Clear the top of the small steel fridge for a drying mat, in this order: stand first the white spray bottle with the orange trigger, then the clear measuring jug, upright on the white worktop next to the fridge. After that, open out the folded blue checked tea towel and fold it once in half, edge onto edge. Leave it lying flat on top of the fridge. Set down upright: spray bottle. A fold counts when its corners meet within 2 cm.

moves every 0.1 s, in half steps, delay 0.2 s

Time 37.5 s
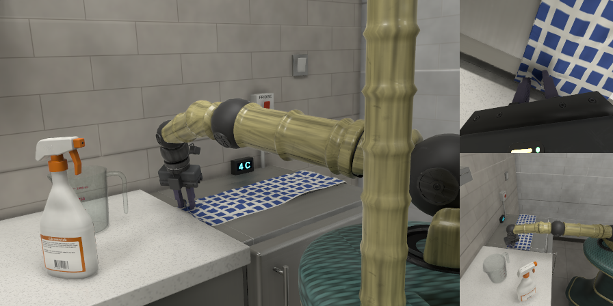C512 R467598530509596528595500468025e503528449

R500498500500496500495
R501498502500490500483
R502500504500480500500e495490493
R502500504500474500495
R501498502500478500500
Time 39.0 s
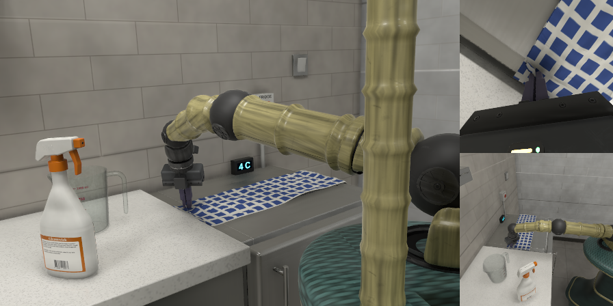C512 R468597531503596529599500488002e502520446

R520454492
R515464494
R507480497
hold
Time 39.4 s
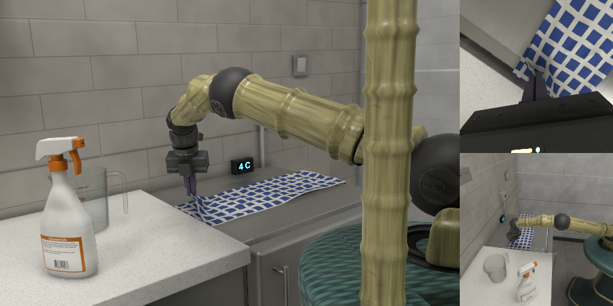C512 R472587529503596529599500489002e503510443

hold
hold
hold
R509488496500504500500
R522474495499510503500
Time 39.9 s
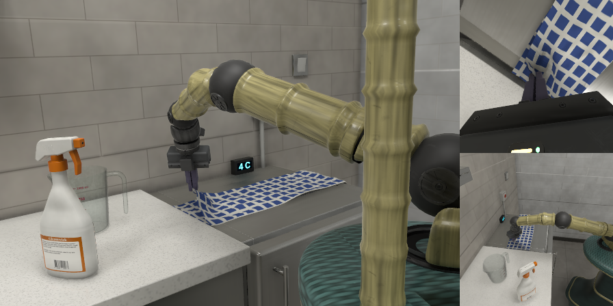C512 R473585529503596529599500488002e503509443

R539454491498518505500
R556440488497524508500
R563436481495526509500
R568438477495528509500
